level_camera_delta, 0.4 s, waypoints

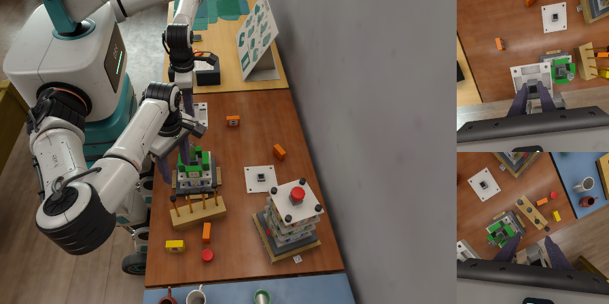R -151 689 468, -3 100 -5, -55 -5 -83, 65. L -134 689 711, -1 100 0, 7 0 -100, 27. Base. Camera 931, -1 79 61, 100 1 0

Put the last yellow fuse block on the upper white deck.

R487536410496549502500 L506471417500499499492 B500500500
